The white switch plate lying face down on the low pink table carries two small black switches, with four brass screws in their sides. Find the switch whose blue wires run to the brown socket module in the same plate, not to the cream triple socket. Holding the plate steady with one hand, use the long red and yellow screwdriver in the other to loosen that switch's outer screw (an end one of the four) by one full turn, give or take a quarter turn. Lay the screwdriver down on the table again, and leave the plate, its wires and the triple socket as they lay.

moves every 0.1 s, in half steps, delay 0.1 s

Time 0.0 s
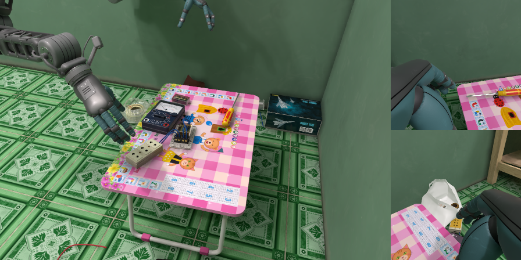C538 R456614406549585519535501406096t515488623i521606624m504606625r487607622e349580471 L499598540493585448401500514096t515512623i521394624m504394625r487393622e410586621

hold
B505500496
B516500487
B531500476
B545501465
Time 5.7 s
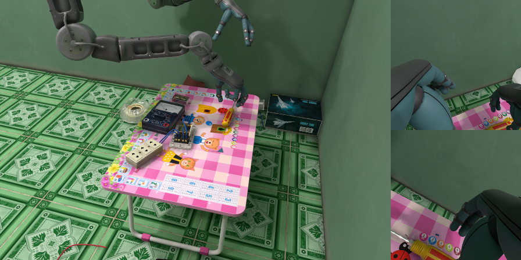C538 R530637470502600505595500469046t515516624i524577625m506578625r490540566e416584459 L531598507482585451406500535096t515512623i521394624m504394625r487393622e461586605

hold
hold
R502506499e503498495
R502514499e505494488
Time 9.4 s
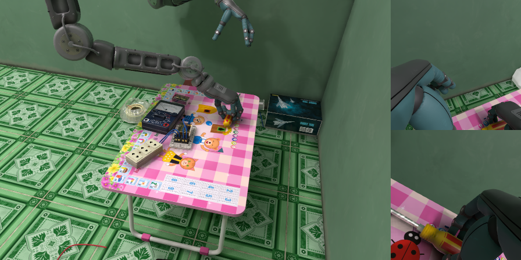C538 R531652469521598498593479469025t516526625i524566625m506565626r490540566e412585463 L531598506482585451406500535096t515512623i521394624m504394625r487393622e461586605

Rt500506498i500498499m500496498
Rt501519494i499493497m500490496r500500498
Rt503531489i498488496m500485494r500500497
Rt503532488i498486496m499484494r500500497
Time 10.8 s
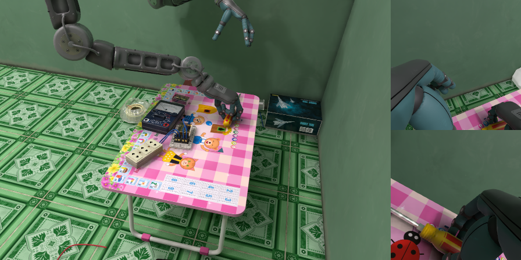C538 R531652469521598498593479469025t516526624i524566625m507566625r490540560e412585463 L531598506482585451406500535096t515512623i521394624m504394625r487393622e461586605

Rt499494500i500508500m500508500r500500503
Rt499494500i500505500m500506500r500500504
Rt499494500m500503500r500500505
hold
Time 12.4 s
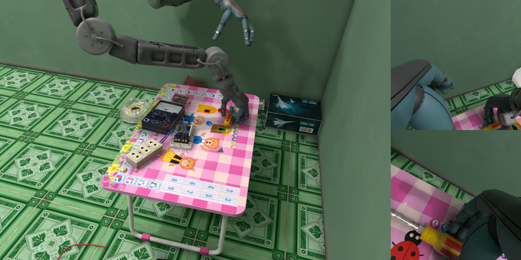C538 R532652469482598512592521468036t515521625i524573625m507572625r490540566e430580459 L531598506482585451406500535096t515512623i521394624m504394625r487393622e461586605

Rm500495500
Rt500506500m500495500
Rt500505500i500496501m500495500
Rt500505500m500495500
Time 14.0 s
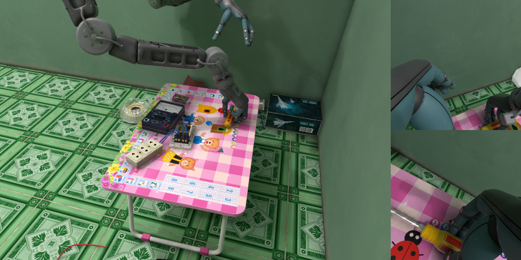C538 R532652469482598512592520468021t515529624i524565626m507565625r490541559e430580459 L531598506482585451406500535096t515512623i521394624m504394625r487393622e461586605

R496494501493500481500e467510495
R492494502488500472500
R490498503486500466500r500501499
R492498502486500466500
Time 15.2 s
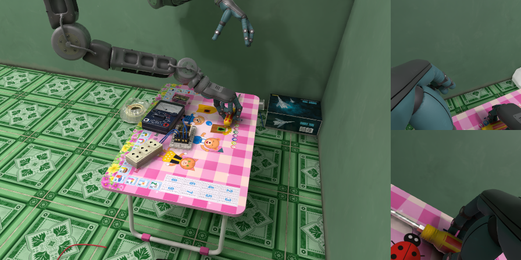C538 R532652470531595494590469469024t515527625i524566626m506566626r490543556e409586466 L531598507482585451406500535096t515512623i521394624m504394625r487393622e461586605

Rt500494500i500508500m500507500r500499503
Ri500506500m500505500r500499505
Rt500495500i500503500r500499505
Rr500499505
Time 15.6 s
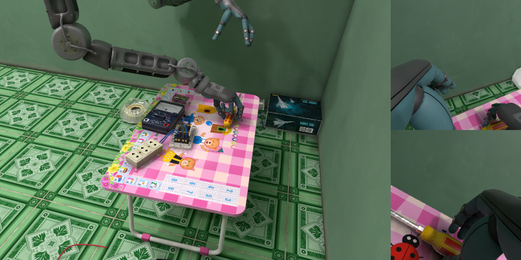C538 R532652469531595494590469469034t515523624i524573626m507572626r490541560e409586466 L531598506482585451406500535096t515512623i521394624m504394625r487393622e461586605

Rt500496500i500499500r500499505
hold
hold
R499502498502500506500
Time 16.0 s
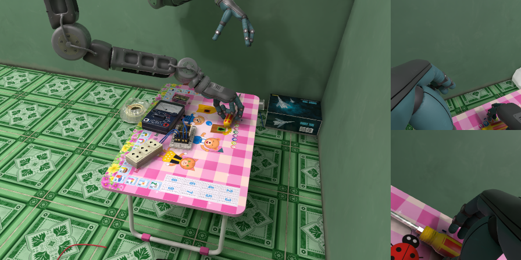C538 R532652469531595494590469469036t515522624i524572626m507573626r490540566e409586466 L531598506482585451406500535096t515512623i521394624m504394625r487393622e461586605

R501500498506500515500t500496501
R505500496509500525500
R508498498511500530500
R508498498514500534500t500499500
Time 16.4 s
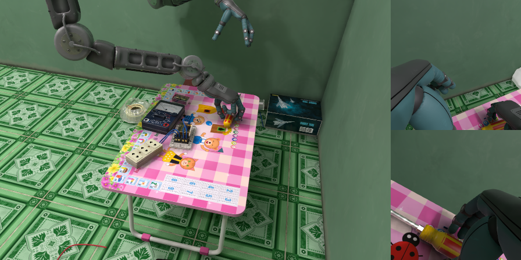C538 R532652469515599499593485467039t515519625i524572626m507573626r490540566e415584461 L531598506482585451406500535096t515512623i521394624m504394625r487393622e461586605

R508500500514498534500t500502500
R508500500514498534500t500503500
R508500500513500532500
R506500498509500526500e547482491
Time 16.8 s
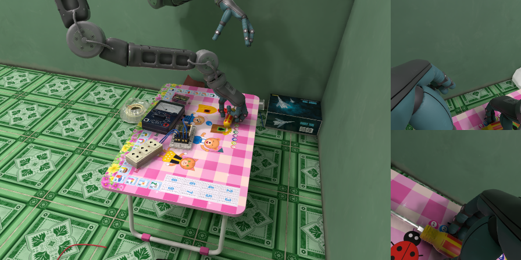C538 R532652469491599509594511468037t515521625i524572626m507573626r490540566e426581458 L531598506482585451406500535096t515512623i521394624m504394625r487393622e461586605

R504502499507500519500
hold
hold
hold
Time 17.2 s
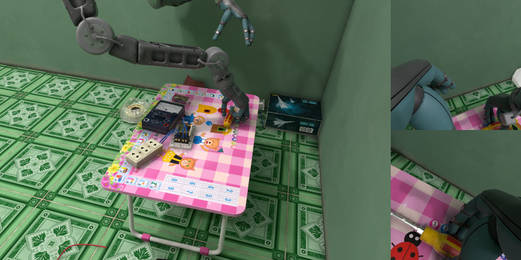C538 R533652469483598512593520468036t515521625i524572626m507572625r490540566e431579457 L531598506482585451406500535096t515512623i521394624m504394625r487393622e461586605

Rt500506500i500493500m500495500
hold
Rt500506500i500493500m500495500
Rt500506500i500493500m500494500
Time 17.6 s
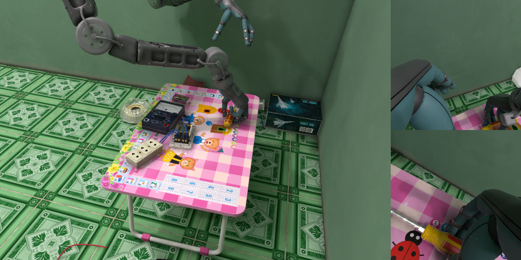C538 R533652469483598512593520468027t515526625i524566626m506568625r490540566e431579457 L531598506482585451406500535096t515512623i521394624m504394625r487393622e461586605

Rt500501500i499498500
Rt500503499i499496499m500499500
R500500500501500502500t501513496i499492497m500496497r500500499
Rt502524493i498488496m499492496r500500497
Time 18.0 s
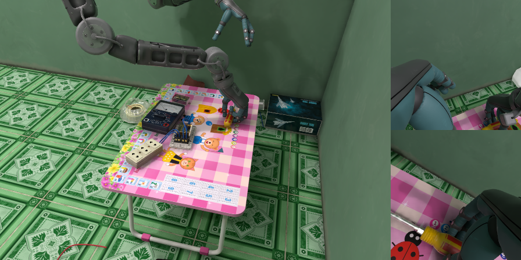C538 R533652469483598512593520468025t515525625i524564626m507566626r490540566e431579457 L531598506482585451406500535096t515512623i521394624m504394625r487393622e461586605

R500500500t503529490i498486495m499488495
Ri498485495r500500497
Ri498485495r500500497
hold
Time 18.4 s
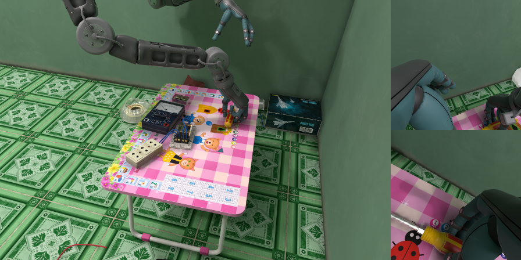C538 R532652469482598512593521468022t514528624i525564626m506565625r490540562e431579457 L531598506482585451406500535096t515512623i521394624m504394625r487393622e461586605

Rr500500497
hold
Rt504526491r500501497
R500498500499500496500
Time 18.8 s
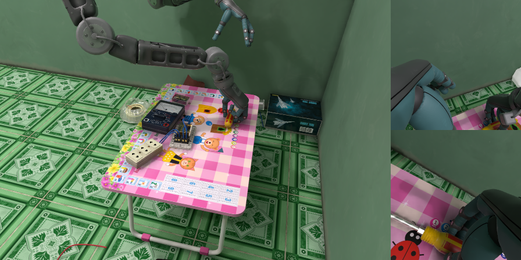C538 R532652469482598512593521468022t514528624i525564626m506565625r490540559e431579457 L531598506482585451406500535096t515512623i521394624m504394625r487393622e461586605

R498496501495500489500
R496494501493500481500r500501499
R492494502491500474500
R492496500489500468500
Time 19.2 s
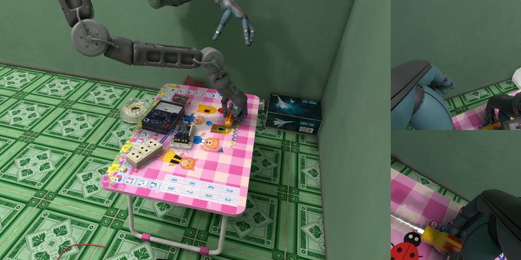C538 R532651469495600507594507468022t515528624i525564626m506565625r490542557e424581457 L531598506482585451406500535096t515512623i521394624m504394625r487393622e461586605

R492500502488500464500r500501499
R494500502488500464500
R495500504488500466500
R494502502489500470500
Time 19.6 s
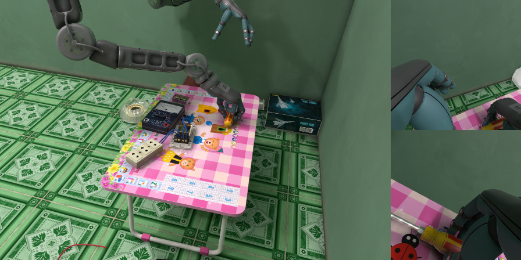C538 R532651469517599500593484468022t515528624i525564626m506565625r490543556e416584459 L531598506482585451406500535096t515512623i521394624m504394625r487393622e461586605

R496504501492500477500
R496506501494500487500t502514497i498492498m500494498
R500502500498500494500t500501500i500499500m500499500
R502500499t500498500i500502500m500502500
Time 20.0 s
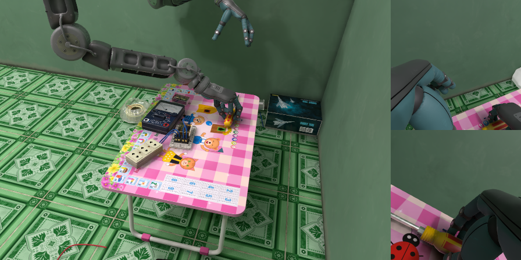C538 R532652469531595495590469469023t515527625i524564626m506566625r490543556e409586465 L531598507482585451406500535096t515512623i521394624m504394625r487393622e461586605

Rt500496500i500504500m500504500
Rt500493499i500509499m500508499r500499502
Rm500506500r500499505
Rt500494500i500504500m500503500r500499505
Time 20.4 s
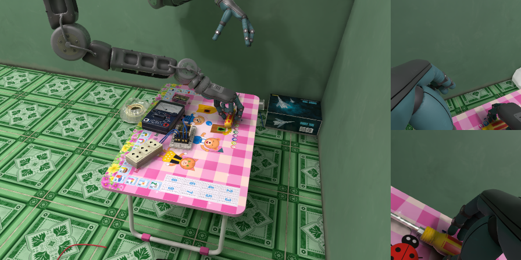C538 R532652469531595495590469469035t515522624i524572625m506573625r490542558e409586465 L531598506482585451406500535096t515512623i521394624m504394625r487393622e461586605

Ri499500500r500499506
Rm500499500r500499505
Rt501497500r500499504
hold
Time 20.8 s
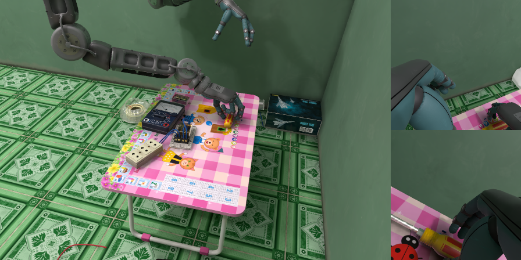C538 R532651469531595495590469469037t515521624i523572625m506572625r490541565e409586465 L531598506482585451406500535096t515512623i521394624m504394625r487393622e461586605

hold
Rt500497501r500500501
R500502500501500504500
R500502500503498512500
R503502497505496519500
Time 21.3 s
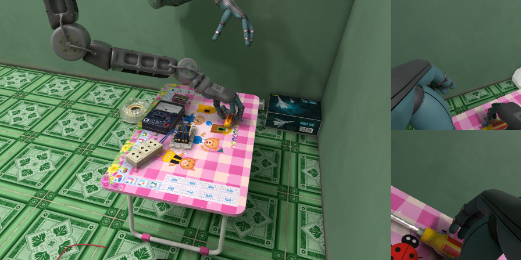C538 R532652469527596496591473469036t515521624i523572625m506572625r490540566e410585463 L531598506482585451406500535096t515512623i521394624m504394625r487393622e461586605

R505500495508496523500
R505500495509496525500
R505500496508496521500t500501500
R504500499504496515500t500503500
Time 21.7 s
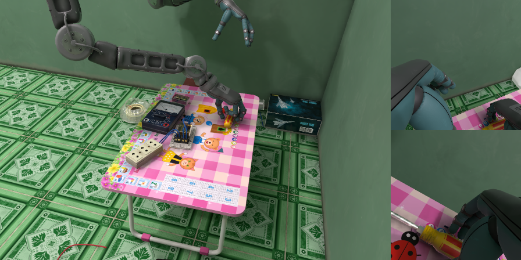C538 R532652469513599502595488471039t515518625i523572625m506572625r490540566e415583458 L531598506482585451406500535096t515512623i521394624m504394625r487393622e461586605

hold
hold
hold
Rt500506500i500495500m500495500
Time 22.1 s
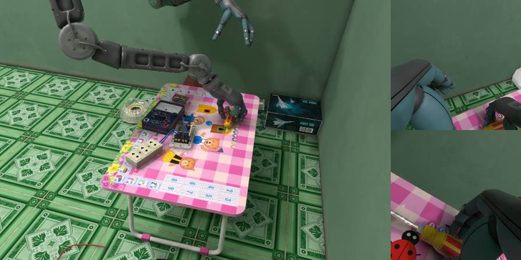C538 R532652469508600503596493472036t515521625i523572625m506572625r490540566e418582456 L531598506482585451406500535096t515512623i521394624m504394625r487393622e461586605

hold
Rt500506500i500495500m500495500
Rt500506500i500495500m500495500
Rt500505500i500495500m500495500
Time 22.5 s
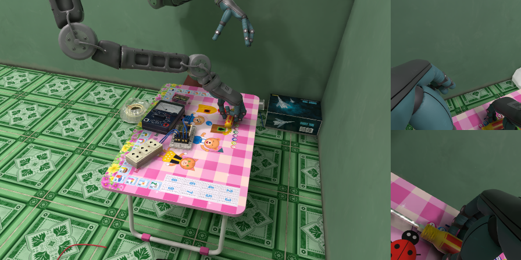C538 R532652468508600503596493472026t515527625i523567626m506567625r490540566e418582456 L531598506482585451406500535096t515512623i521394624m504394625r487393622e461586605

Rt500502499i500499500m500499500
Rt501513496i499495498m500495498r500500499
R500502500t502525491i499489496m499490495r500500497
Rt503532487i498485494m499486493
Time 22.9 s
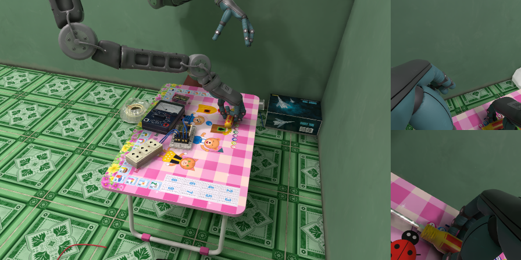C538 R532652468508600503596493472023t516528624i523566625m507566625r490541566e418582456 L531598506482585451406500535096t515512623i521394624m504394625r487393622e461586605

Ri498485495m499486494r500500497
Ri498485495r500500497
Rt503530488
Rr500500497
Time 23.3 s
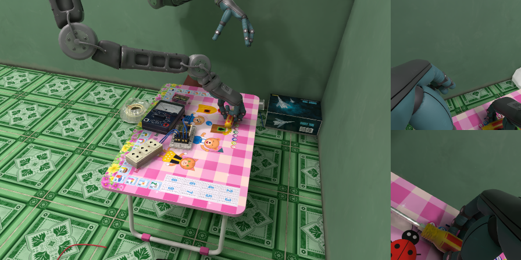C538 R532652468508600503596493472021t516529624i524565625m506565625r490541561e419582456 L531598506482585451406500535096t515512623i521394624m504394625r487393622e461586605

hold
Rr500501497
Rt503534485i498482494m499484493r500501497
Rm499483493
Rt504535485i497482494r500501498
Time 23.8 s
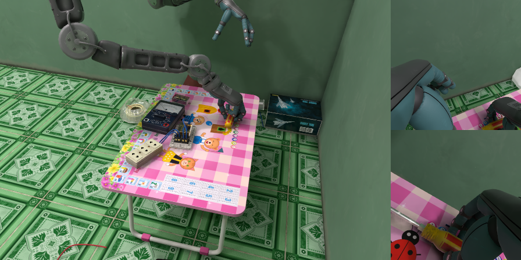C538 R532652468508600503596493472021t515530624i524565625m506565625r490542557e419582456 L531598506482585451406500535096t515512623i521394624m504394625r487393622e461586605

hold
hold
R499490498
R496478493e495494483
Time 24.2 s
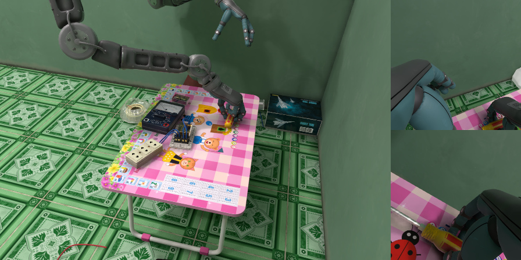C538 R532652468508600503596493472021t515529624i523565625m505565625r490542556e419582456 L531598506482585451406500535096t515512623i521394624m504394625r487393622e461586605

R494466477
R488460458
R479460433
R473466416
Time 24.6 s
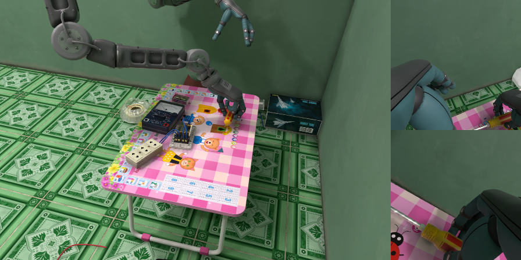C538 R530644460508600503596493472021t515529624i523565625m505565625r490542556e414580448 L531598507482585451406500535096t515512623i521394624m504394625r487393622e461586605

R467474403499498498500
R465478398
R462484394498498499500
R462488394497498497500e462460438
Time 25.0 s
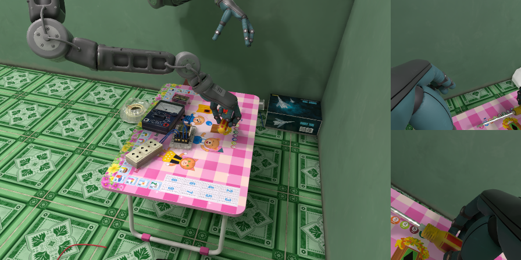C538 R523640442509600503596492473021t515529624i523565625m505565625r490542556e408576438 L531598506482585451406500535096t515512623i521394624m504394625r487393622e461586605

R460494395499498496500
R458496393499496496500 L499500498
R455498396497496497500 L493504490502500499500e511500503
R453500397497496497500 L485508477504498501500t500495501i500505501m500506500r500506500e521500502
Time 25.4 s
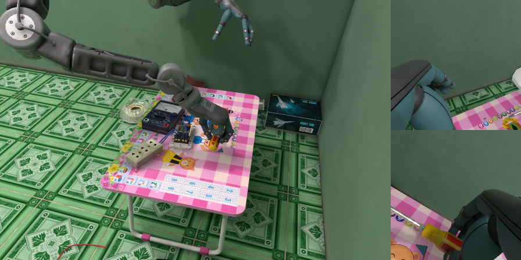C538 R515638419512599501596489475021t515529624i523565625m505565625r490542556e400567426 L531598506482585451406500535096t515512623i521394624m504394625r487393622e461586605

R451504399497496497500 L474516458507498502500t500489501i500512501m500512500r500512500e521502486
R449504400496496495500 L462522438511496501500t500487501i500514501m500512500r500512500e526502474
R447506405496494495500 L451526422513496503500t500487500i500512500m500512500r500512500e541500468
R446508411496494495500 L448530419513496503500t500488500i500511500m500512500r500512500e554498462
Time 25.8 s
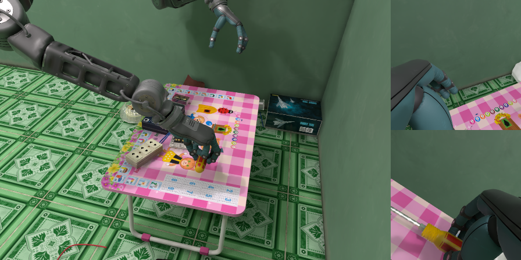C538 R504639398515599499597485479021t515529624i523565625m505565625r490542556e394557416 L524602496482588456406497533078t515500624i521408626m504406625r488405622e465586602

R454510430 L455530427511496503500t500496500i500501500m500501500r500507500e551498461
R459510449499498496500t503535484r499501500e493472483 L463528440511496501500t501481499i500510500m500506500r500506500e543496459
R464510460499496496500e484498502 L465526448511496501500t500497500i500501500m500501500e538494458
R459514466497496497500e474522518 L458532439511496503500t501480498i500512499m500508499e543490446
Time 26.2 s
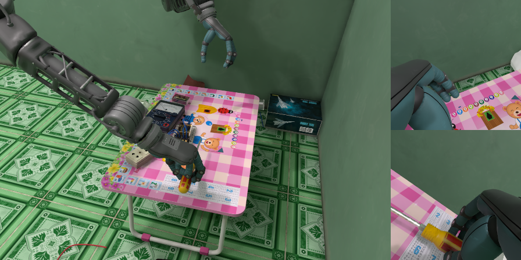C538 R494641383518598498597481482021t515530624i523565625m505565625r489543556e392547410 L514609480482592464405493529052t516483624i521418626m504415625r488416622e477585592

R453520474497496497500 L450540425512496505500t499505500i500499500m500503500e527490426
R458518483 L448546417513496503500i500499500e498492411
R471512493 L443548414513496503500e488490404
R485506500 L443550416513496503500e507478407
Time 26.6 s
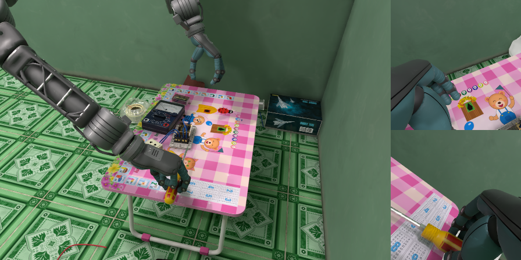C538 R486645379520598497597480484021t515530624i523565625m505565625r489543556e387552414 L505617466481594471404488526053t515486624i521419626m504418625r488417622e480584579

R496502501 L451550420513494503500e528466407
L460548432511496503500e530460413
L467542441511496503500e520460422
R500500500 L472532458e510466439
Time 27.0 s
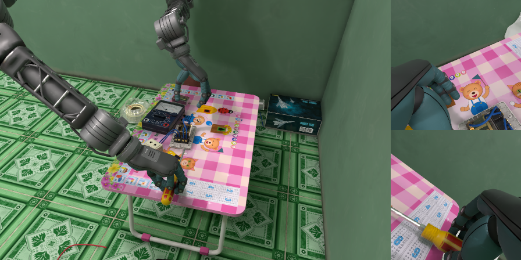C538 R485645379520598497597480484021t515530624i523565625m505565625r489543556e386552415 L495628451480596480403484521055t515488624i521418626m504418625r488417622e484578560

L480522472504498501500e503478460
L490514488e500488479
hold
hold
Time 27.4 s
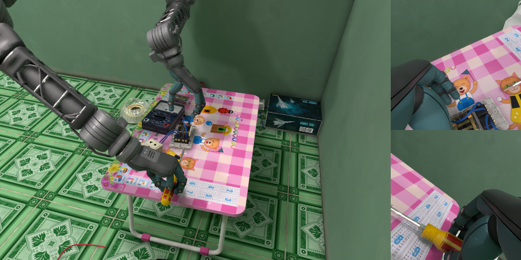C538 R485645379520598497597480484021t515530624i523565625m505565625r489543556e386552415 L491632445480596482403483519055t515488624i521418626m504418625r488417622e485572550

hold
L499508498
L498520501e507496496
L499532502e515492494
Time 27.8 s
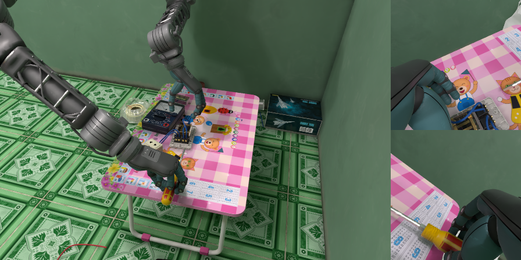C538 R485645379520598497597480484021t515530624i523565625m505565625r489543556e386552415 L491633445480596482403483519055t515488624i521418626m504418625r488417622e485572550

L501538504e517490493
Rt503534485i498481493m500483492 L501544502e512488490
L501544502e509488487
L500544500e506488486
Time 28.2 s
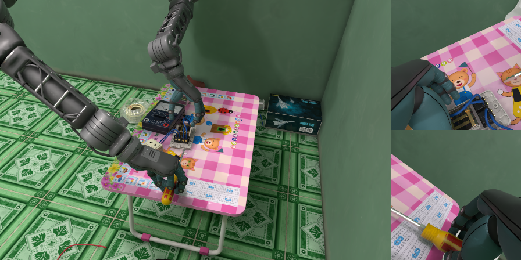C538 R485645379520598497597480484021t515530624i523565625m506565625r489543556e386552415 L491642446480596482403483519055t515488624i521418626m504418625r488417622e488570548

L500540500e504488484
L500532500e501490487
L500522500e499492490
hold
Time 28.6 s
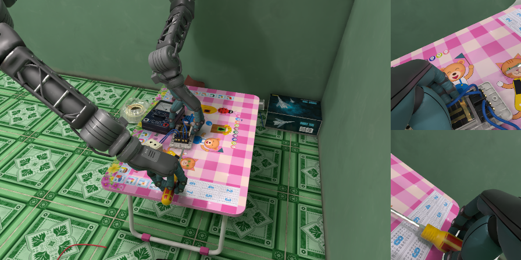C538 R485645379520598497597480484021t515530624i524565625m506565625r489543556e386552415 L491649446480596482403483519055t515488624i521418626m504418625r488417622e488568545

hold
hold
Lt500495500i500505500m500505500r500505500
hold
Lt500495500i500505500
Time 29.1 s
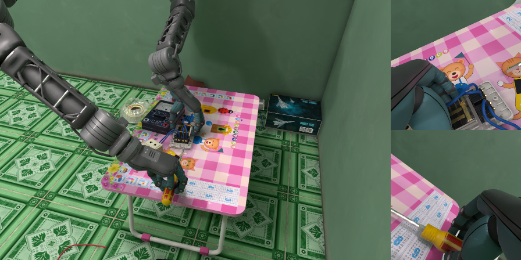C538 R485645379520598497597480484021t515530624i524565625m506565625r489543556e386552415 L492650446480596482403484519051t515486624i521421626m504421625r488420621e488567545

Lt500496500i500506500m500505500r500505500
Lt500496500m500505500
Lt500496500i500501500m500505500r500505500
Lt500496500m500505500r500505500
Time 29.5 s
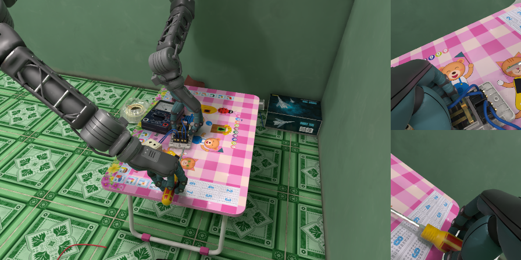C538 R485645379520598497597480484021t515530624i524565625m506565625r489543556e386552415 L491650446480596482403484519040t515481624i521426626m504426625r488425621e488567545

Lt501495499i500505499m500501500r500507500
Lt502480495i500514497m500505498
Lt503466489i499521495m500509497r500504499
Lt503465488i499520495m500510497r500505499
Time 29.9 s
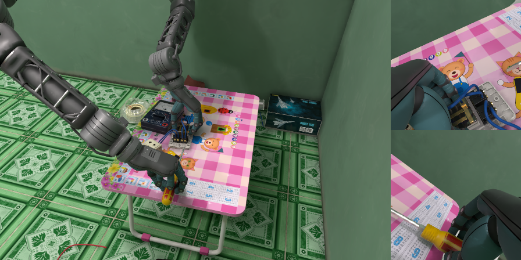C538 R485645379520598497597480484021t515530624i524565625m506565625r489543556e386552415 L491650446480596482403483519036t515479624i521428625m504428625r488429622e488567545

Lt503465488i499520494
Lt503464487i500522494m500511497r500506499
L500502500
hold
hold
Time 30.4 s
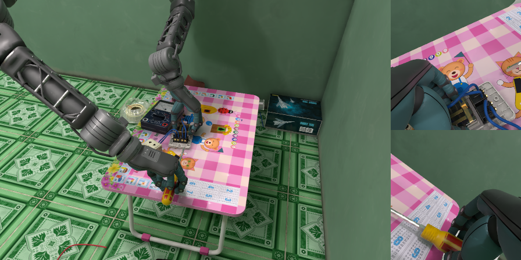C538 R485645379520598497597480484021t515530624i524565625m506565625r489543556e386552415 L491650446480596482403484519035t515478624i521429625m504429625r487430622e488567545

L500504500
L500506500
L498508501
hold
